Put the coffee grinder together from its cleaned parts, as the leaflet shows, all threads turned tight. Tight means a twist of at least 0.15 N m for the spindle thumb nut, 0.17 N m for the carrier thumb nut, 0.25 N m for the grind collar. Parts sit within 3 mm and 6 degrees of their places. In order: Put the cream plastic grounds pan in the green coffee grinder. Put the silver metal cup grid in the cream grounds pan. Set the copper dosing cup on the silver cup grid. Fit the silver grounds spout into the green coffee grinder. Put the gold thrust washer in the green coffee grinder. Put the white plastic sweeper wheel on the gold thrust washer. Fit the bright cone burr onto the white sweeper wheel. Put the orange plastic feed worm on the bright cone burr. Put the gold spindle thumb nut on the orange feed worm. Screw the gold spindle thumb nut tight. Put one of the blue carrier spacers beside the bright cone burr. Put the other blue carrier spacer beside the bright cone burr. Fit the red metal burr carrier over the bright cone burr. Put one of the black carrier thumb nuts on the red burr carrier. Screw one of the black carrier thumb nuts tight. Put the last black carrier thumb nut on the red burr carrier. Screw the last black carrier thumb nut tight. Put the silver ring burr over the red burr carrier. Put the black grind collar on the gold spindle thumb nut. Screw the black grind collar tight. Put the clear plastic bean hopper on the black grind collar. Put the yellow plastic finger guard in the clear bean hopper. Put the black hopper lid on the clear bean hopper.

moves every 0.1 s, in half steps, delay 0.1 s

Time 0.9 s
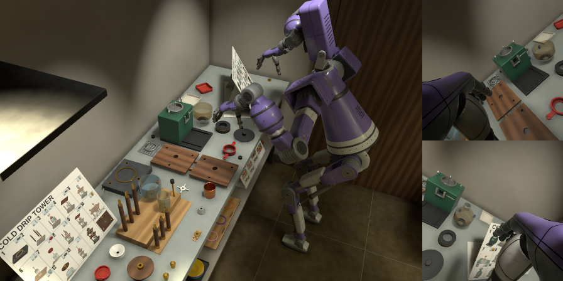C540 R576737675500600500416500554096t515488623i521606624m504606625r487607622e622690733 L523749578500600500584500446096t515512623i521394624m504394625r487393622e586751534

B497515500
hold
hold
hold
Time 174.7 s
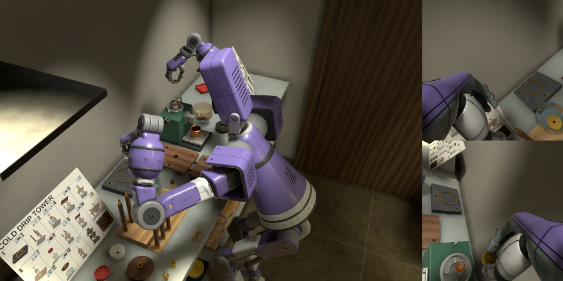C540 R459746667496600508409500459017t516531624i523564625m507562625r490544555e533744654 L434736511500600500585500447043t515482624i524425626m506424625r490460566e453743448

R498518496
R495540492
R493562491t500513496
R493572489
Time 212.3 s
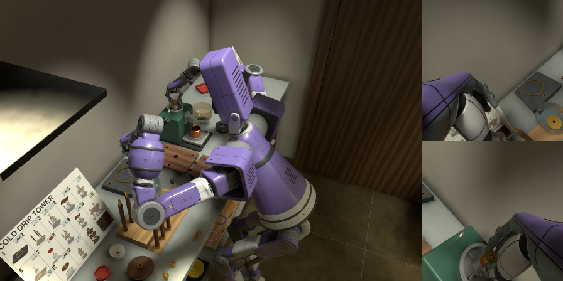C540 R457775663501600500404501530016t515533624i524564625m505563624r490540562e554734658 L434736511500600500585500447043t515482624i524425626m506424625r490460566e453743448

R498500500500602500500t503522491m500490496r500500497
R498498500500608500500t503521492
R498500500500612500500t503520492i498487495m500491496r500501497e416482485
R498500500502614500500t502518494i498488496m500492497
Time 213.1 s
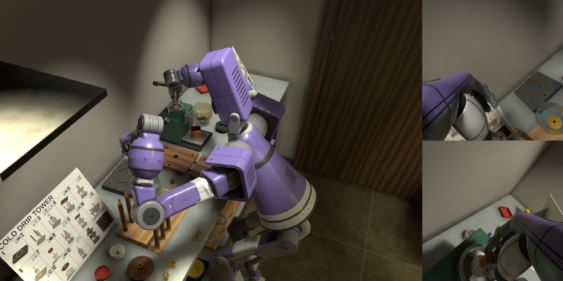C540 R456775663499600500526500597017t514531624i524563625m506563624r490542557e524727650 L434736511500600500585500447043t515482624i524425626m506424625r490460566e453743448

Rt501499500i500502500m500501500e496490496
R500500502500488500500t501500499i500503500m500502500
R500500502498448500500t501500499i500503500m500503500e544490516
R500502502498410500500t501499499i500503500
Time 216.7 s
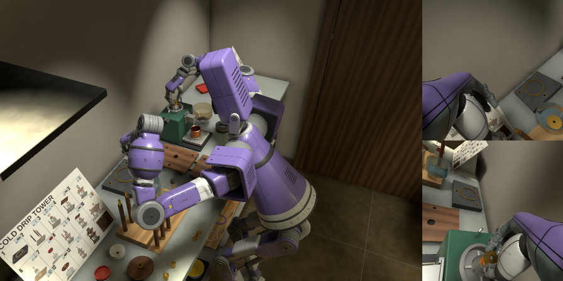C540 R457775664500600501410500456015t515533624i523564625m505562625r490540561e548735657 L434736511500600500585500447043t515482624i524425626m506424625r490460566e452744448

R500500502498528500500i498483494m501485493
Rr500501497
hold
hold
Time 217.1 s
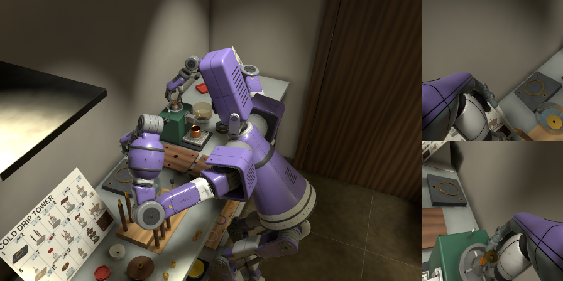C540 R457775664500600500405500468015t515533624i524564625m506563625r490541557e550735658 L434736511500600500585500447043t515482624i524425626m506424625r490460566e452744448

R502500498500528500500t503528488i497484494m499486494r500501499e518492502
R502500498500554500500
R502500498500564500500
R500500498500566500500t504527489r499501500
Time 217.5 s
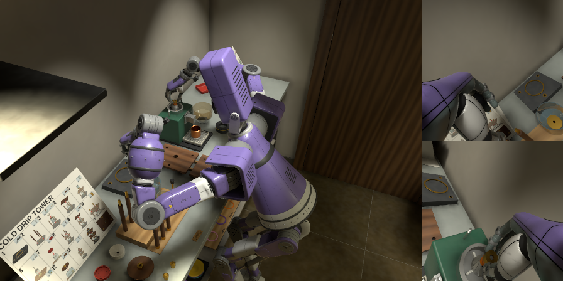C540 R457775663500600500400500499015t513533623i525563625m505563625r490542556e554734658 L434736511500600500585500447043t515482624i524425626m506424625r490460566e453743448

R500500500500564500500
R500500500500560500500t508526489i497486495
R500500502500540500500e496490498
hold
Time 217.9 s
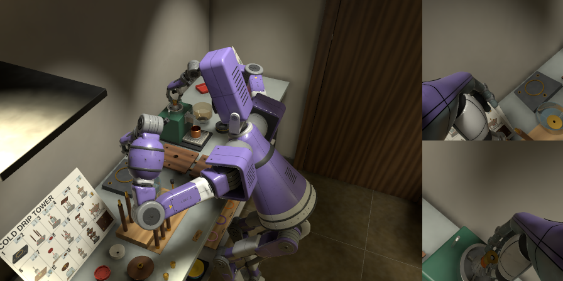C540 R457775663500600500407500537014t510533623i525562625m505563625r489543556e555733658 L434736511500600500585500447043t515482624i524425626m506424625r490460566e453743448

R500498502t511525490
hold
R500498502500504500500t512524490m500486494
R500498500500516500500
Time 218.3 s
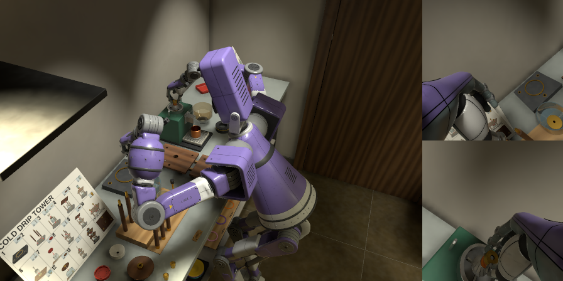C540 R457775663500600500408500539014t511533623i525562625m505563625r489543556e555732658 L434736511500600500585500447043t515482624i524425626m506424625r490460566e453743448

R500500500500530500500t512524490
R500500500500538500500
R500498500500536500500
R500498502500522500500
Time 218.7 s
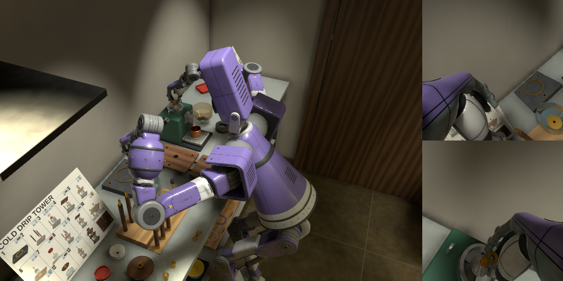C540 R457775663499600500419500558014t511533623i525562625m505563625r489543556e552732658 L434736511500600500585500447043t515482624i524425626m506424625r490460566e453743448

Rt514524490
hold
hold
R500500500500518500500
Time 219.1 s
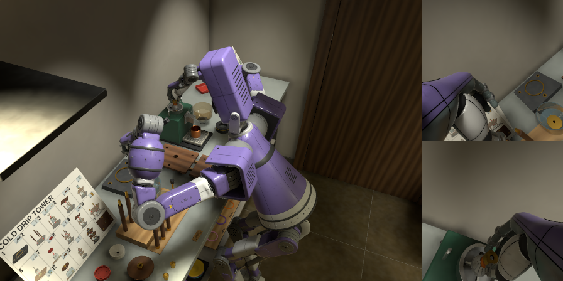C540 R457775663499600500422499563014t512533623i525563625m505562625r489543556e552732657 L434736511500600500585500447043t515482624i524425626m506424625r490460566e453743448

R500500498500532500500t514525490i496485495m500488495
R498500496500536498500m500491496e474486496 Le500500498
R496500494500536498500i496483494m500493497
R496498494500522500500t514523490m500495497
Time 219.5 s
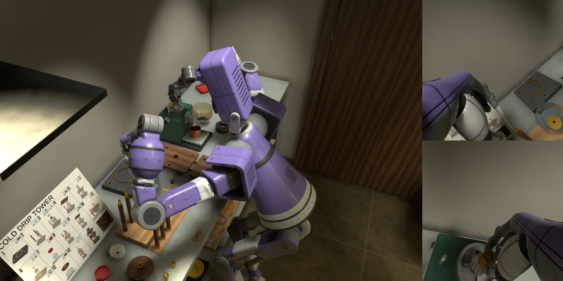C540 R457775664500600500440500580013t512533623i525564625m505558624r489543556e547730657 L434736512500600500585500447043t515482624i524425626m506424625r490460566e453743448

R496500496500508500500t515522491
Rt516522491i496484494
Rm501496498
Rt511517494i497487496m500497499
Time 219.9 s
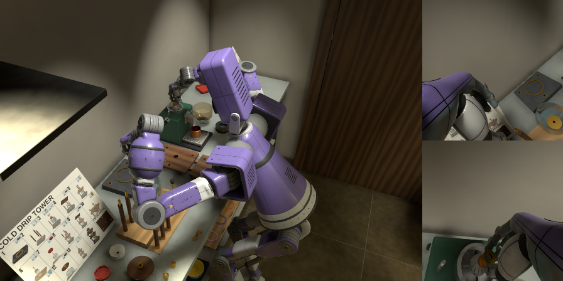C540 R458775664500600501443500582013t512533623i524564625m506558623r489543556e547730657 L434736512500600500585500447043t515482624i524425626m506424625r490460566e453743448

Rt504506499i499496499m500499500
R492498497t499500500i501500500m499501500
Rt500499500i501501500m500502500
R494500497500498500500t501499500i501502500m500503500
Rt502499500i500503500m500503500
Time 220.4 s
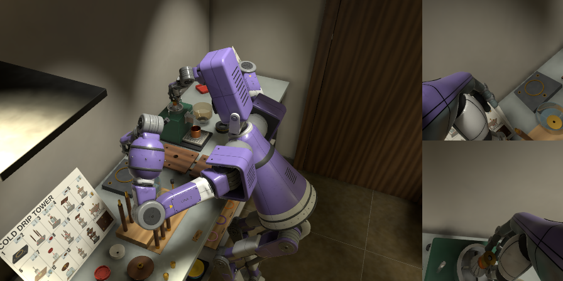C540 R457775664500600500443500582017t509530624i525565626m505560623r489543556e546730657 L434736511500600500585500447043t515482624i524425626m506424625r490460566e453743448

R498500498498492500500t503496500i500505500m500506501r500499501
R498500498498464500500t505495500i499503500m501507501r500499505
R500502498500432500500t506496500i499501500m501506501
R502502500500418500500m501503501r501499505
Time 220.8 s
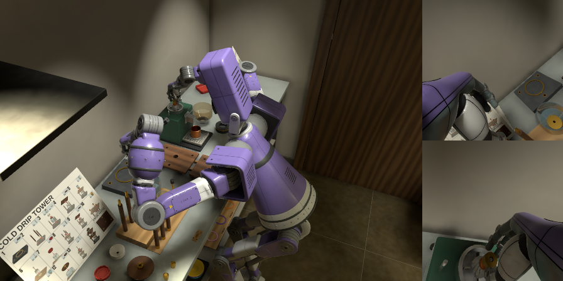C540 R456775663500600500429500570027t513526624i525569626m506566624r489542559e550731657 L434736511500600500585500447043t515482624i524425626m506424625r490460566e453743448

R500500500500420500500t501500501i499499500r501499505
R498498500500450502500
Rr500499503
hold
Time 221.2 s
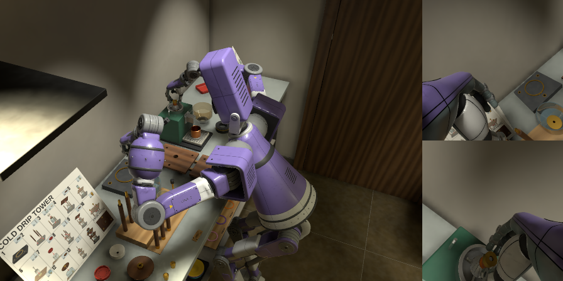C540 R456775664500600500405500532028t515525625i524568626m506568625r490541565e555733658 L434736512500600500585500447043t515482624i524425626m506424625r490460566e453743448

hold
R504502500t500504500i500497500m500497500r500500501
R506502498t500506500i500494500m500495500
Rt500506500
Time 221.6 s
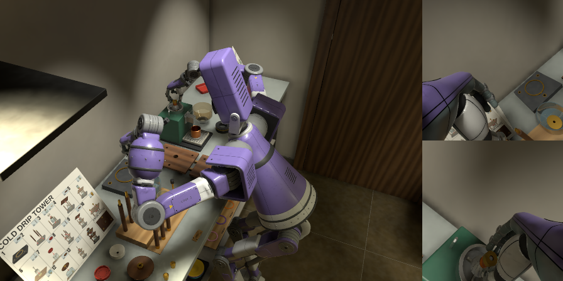C540 R457775663499600500405499532021t515529625i524566626m506566625r490540566e555734658 L434736511500600500585500447043t515482624i524425626m506424625r490460566e453743448

Rt500505500i500499500m500495500
R500500500500502498500t501504499i499497499m500498499
R502500500500504498500t502516495i498491497m500493497r500500498
R500500500500514500500t503526489i498485495m499488494r500500497e500490498
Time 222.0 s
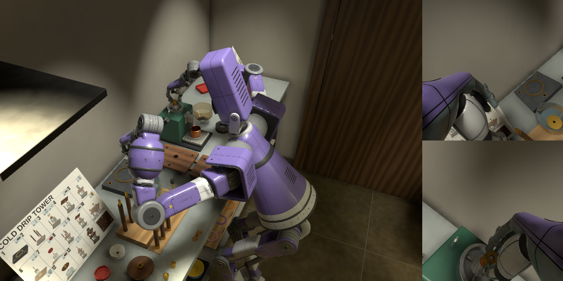C540 R457775663500600500406500533018t515532624i524565626m506565625r490540566e555733658 L434736511500600500585500447043t515482624i524425626m506424625r490460566e453743448

R500500500500526502500t502521492i498487496m499489495
R500498500500530500500t503522491i498486496m499488495r500500497
R500498500500530500500t504524490i498486495r500500497
R500498500500532500500t506527488i497485494m500486493
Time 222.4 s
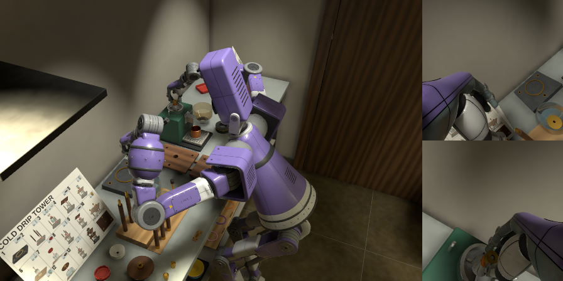C540 R457775663500600500416500554015t512533624i525563625m506564625r490540561e553732658 L434736511500600500585500447043t515482624i524425626m506424625r490460566e453743448

R502498500500532500500t508530487i497485494m500485493r500500497
R500498500500532500500t509529487
R500498502500532500500i497484494m499484493r500501497
R502498502500532500500
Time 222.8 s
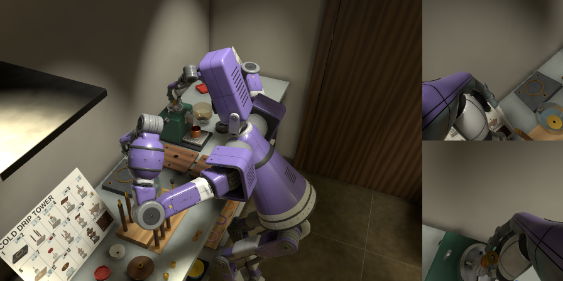C540 R457775663499600500432500573014t509534623i525563625m505563624r490541558e550731657 L434736511500600500585500447043t515482624i524425626m506424625r490460566e453743448

R500498500500532498500t512528487m499486494r500501498
R500498498500530498500
R498498498500530500500t513526489m501490496r500501499e471488494
R498498498502532500500t514525490r500501499
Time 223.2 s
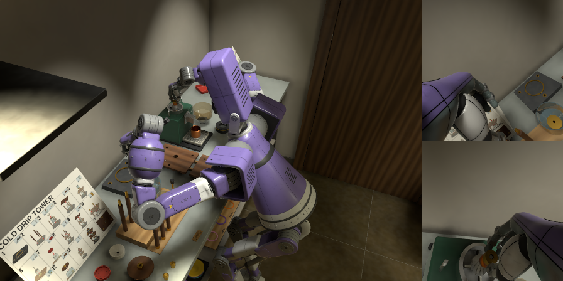C540 R457775663500600500447500585012t508535623i526563625m505561624r490542557e545730657 L434736512500600500585500447043t515482624i524425626m506424625r490460566e453743448

R498498498502530500500
R498498498500518500500t516523491i495486495m500491496r500501499
Rt517522491m500491496
Rt516521491m500491496
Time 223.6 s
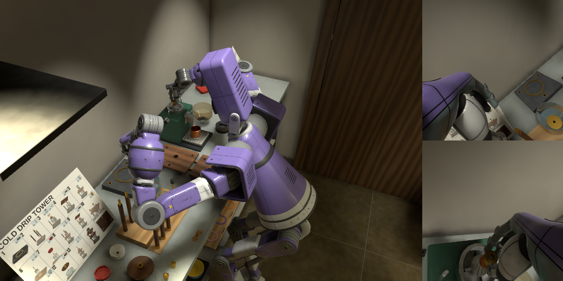C540 R457775663499600500460499592014t511534623i525563625m506562624r490543556e542729656 L434736511500600500585500447043t515482624i524425626m506424625r490460566e453743448

Rt514521491i496486495m500491496
R498500498500504498500t513523491i497485495
R498500498500516498500t513527489i497483494m499491496
R498500498500530500500t513530487i497482493m499489495
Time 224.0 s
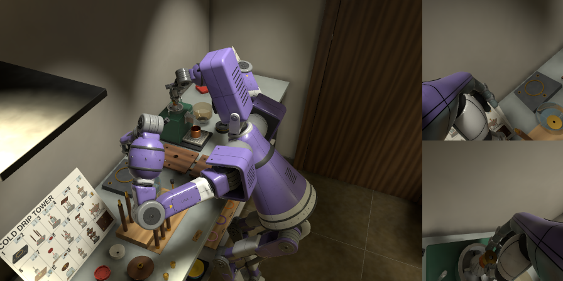C540 R457775663500600500467500594014t513533623i524564625m506561624r490543556e540729656 L434736512500600500585500447043t515482624i524425626m506424625r490460566e453743448

R498500498500536500500
R496500498500536500500m500490496
R496498498500522500500i496481493m500493497
R496498498t516528488
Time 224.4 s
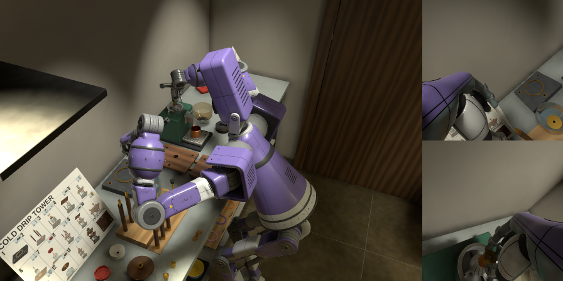C540 R457775663500600500486500599013t510534623i524564625m505559623r490543556e535728654 L434736512500600500585500447043t515482624i524425626m506424625r490460566e453743448

hold
R496500498500502500500t517526489i497482494m500494498
Rt517525490i497483494m501495498e498494498
Rt516523490m501498499
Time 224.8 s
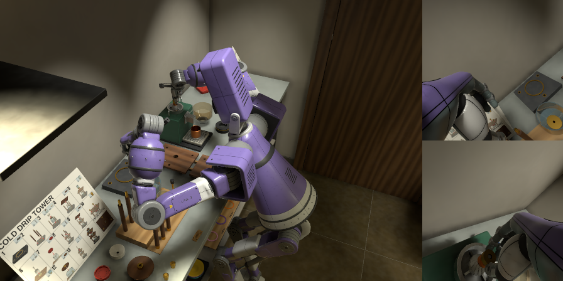C540 R458775663500600501487499599012t512534623i524565626m506557623r490543556e535728654 L434736512500600500585501447043t515482624i524425626m506424625r490460566e453743448

Rt515522491m500499500
Rt511516495i498487496m500499500
R492500501t504506499i500496499m500499500
R492500503t500499500i501500500m500500499
R492500501498498500500i500502500m500501500
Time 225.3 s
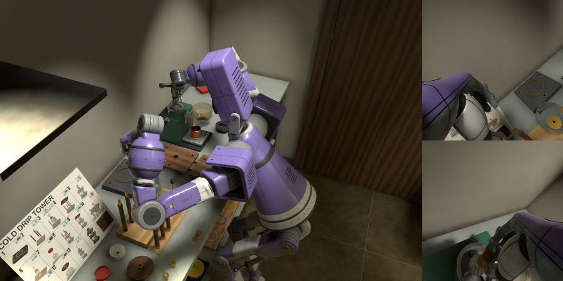C540 R457775663500600500487500599015t510531624i524565626m506558623r490543556e535728654 L434736511500600500585500447043t515482624i524425626m506424625r490460566e453743448

Rt502499500i500503500m500502500
Rt502499500i500503500m500503500
R496500498500492500500t503495500i500505500m500506501r500499502
R496500500500458500500t505495500i500502500m501508501r500499505
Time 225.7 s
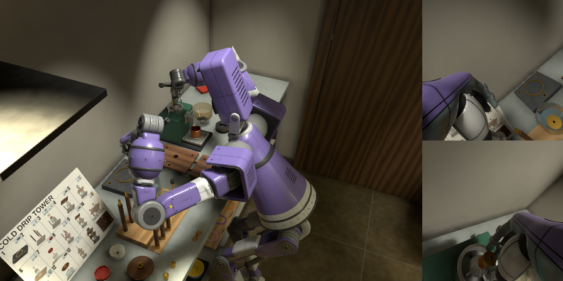C540 R456775663500600500480500598024t512528624i524569626m506563624r490543557e535728654 L434736511500600500585500447043t515482624i524425626m506424625r490460566e453743448

R498502500500422500500t505495500m501508502r500497507
R502502500500404500500t503498500i500499499r500498507e576516516
R502502500500400500500t500500501i500499500m500501501r500499505
R502500500498402500500r500500503
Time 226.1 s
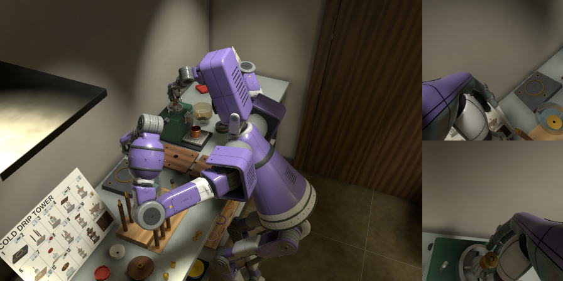C540 R457775663501600500422501562029t515525624i524569625m506569625r490540564e549731657 L434736511500600500585500447043t515482624i524425626m506424625r490460566e453743448

R500500500498408502500r500500502
R500500502500442504500e524502500
R500500502500478502500
hold
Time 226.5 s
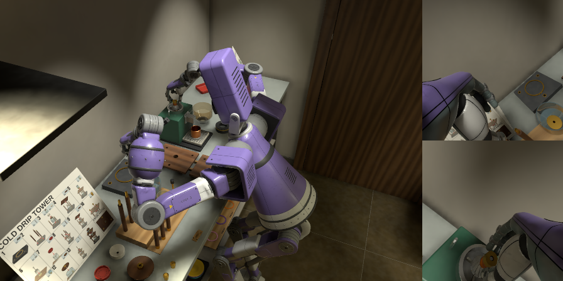C540 R457775663500600500405500532028t515525625i524569626m506568625r490540566e555732658 L434736512500600500585500447043t515482624i524425626m506424625r490460566e453743448

hold
R504500500t500504500i500496500m500497500
R506500500t500506500i500494500m500495500
R504500498500502500500t500506500i500494500m500495500
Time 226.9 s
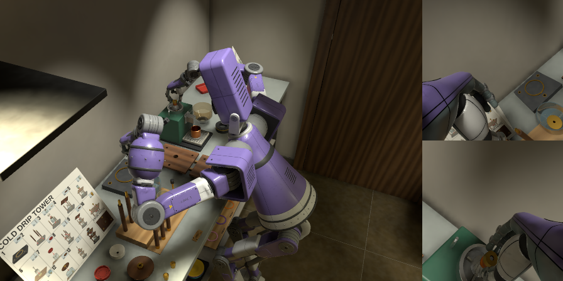C540 R457775663500600500405500532023t515528625i524566626m506566626r490540566e555732658 L434736512500600500585500447043t515482624i524425626m506424625r490460566e453743448

Rt500506500i500499500m500495500
Rt501507497i499495498m500496498
R502500500500504500500t502519493i498489496m500491495r500500497
R500500500500514500500t503528487i497483494m499485493
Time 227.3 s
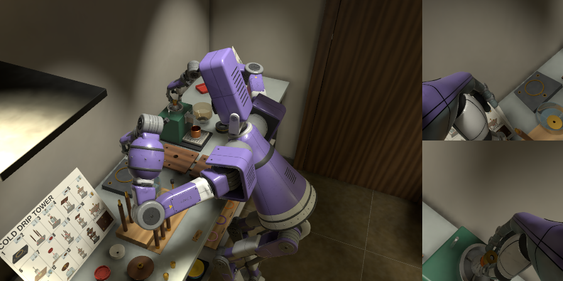C540 R457775663500600500406500534017t515532624i524565625m506565625r490540565e555732658 L434736512500600500585500447043t515482624i524425626m506424625r490460566e453743448

R500500500500524500500t503529487i497483494m499485493r500500497
R500500500500530500500t504529487i497483494m499485493r500500497
R500498500500532500500t506529487m500484493r500500497
R500498502500532500500
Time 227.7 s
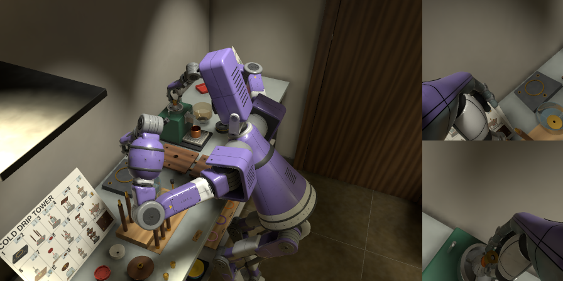C540 R457775663500600500416500554015t511533623i524563625m507565625r490540561e553732657 L434736511500600500585500447043t515482624i524425626m506424625r490460566e453743448

R502500502500532500500t509529487r500501497
R502500502500532500500
R502500502500532498500t511528488i497486495r500501497
R502500502500534498500
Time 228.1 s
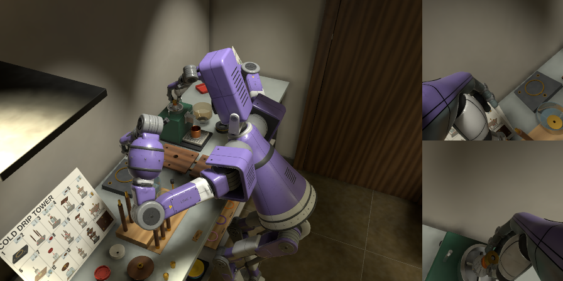C540 R457775663499600500428500570015t508534623i524562625m507565625r490541558e550731657 L434736511500600500585500447043t515482624i524425626m506424625r490460566e453743448

R502500502500534498500t514526489i497487495m498484493r500501498
R502498500500532500500t514525490m498487494
R500498498500532500500t514524490r500501499e478490496
R500498498500532500500t515524490m500489495
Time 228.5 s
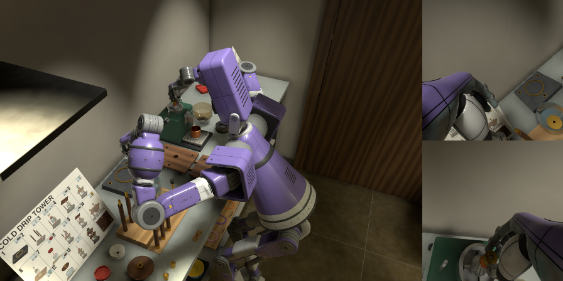C540 R457775663499600500448500585013t509534623i525564625m505562624r490542556e545730657 L434736512500600500585500447043t515482624i524425626m506424625r490460566e453743448

R500498498500530498500i497485495m500491496
R500498498500520498500
Rt514525490i497483494r500501500
hold
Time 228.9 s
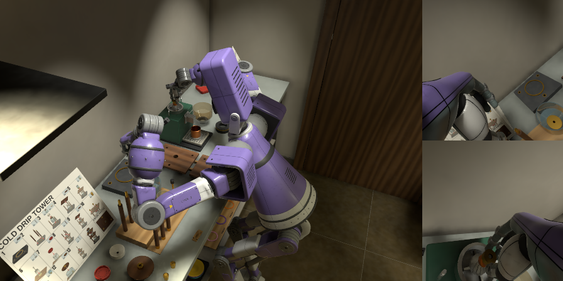C540 R458775663500600500461500592013t511534623i525564625m505560623r490543556e542729656 L434736512500600500585500447043t515482624i524425626m506424625r490460566e453743448

hold
Rt507512496i497491497m500497499
Rt499500500i499500500m500499500r500499500
Rt499499500i500501500m500501500
Rt500499500i500501500m500501500
Rt501499500i500502500m500502500
Rt501498500i500503500m500502500
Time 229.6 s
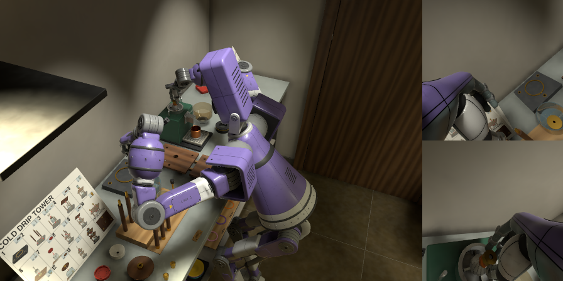C540 R457775663500600500461500592017t510532623i525567626m505562624r490543556e541729656 L434736512500600500585500447043t515482624i524425626m506424625r490460566e453743448

Rt503492500i500505499m501507500r500499504
Rt504492501i499503500m501508501r500498506
Rt503494501i499500500m501509501r500497506
Rt502498501m501502501r500499506
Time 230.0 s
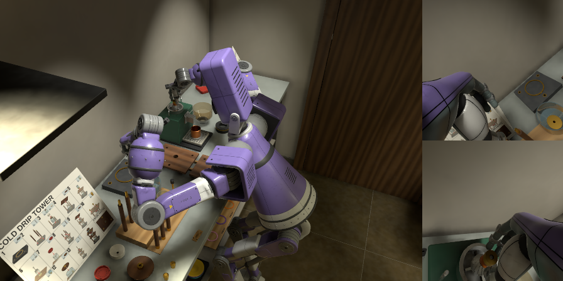C540 R457775663500600500460500592031t514524624i524571626m506571625r490540561e541729656 L434736511500600500585500447043t515482624i524425626m506424625r490460566e453743448

R500490500m500498500
R500470500m500497500r500501503
R500458500t501500500
R500458500r500500501e500478496
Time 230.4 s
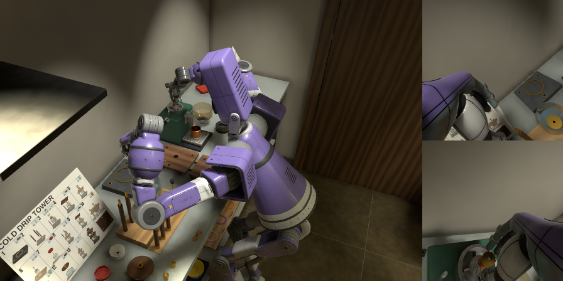C540 R457771663500600500460500592030t514524625i524569625m506570625r490540565e541727656 L434736511500600500585500447043t515482624i524425626m506424625r490460566e453743448

R500472500
R498486500
hold
R500500500
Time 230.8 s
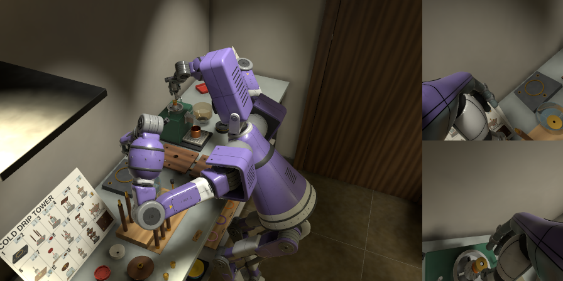C540 R457766663500600500460500592030t515524625i524569625m506570625r490540566e541725655 L434736512500600500585500447043t515482624i524425626m506424625r490460566e453743448

hold
R505500514500498500500t500501500
R511500537500492500500
R519500563500486500500
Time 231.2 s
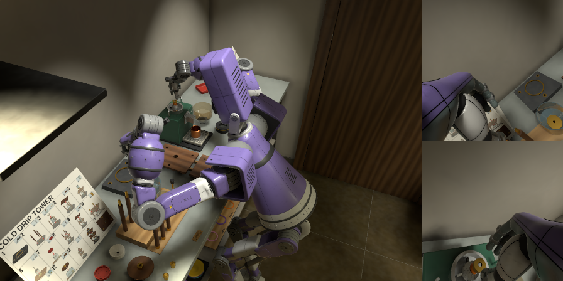C540 R458766666500600500458500591030t515525625i524569625m506570625r490540566e543726656 L434736511500600500585500447043t515482624i524425626m506424625r490460566e453743448

R525500586500484500500
R528506596500482502500
R530520600500480502500
R528536594502478500500
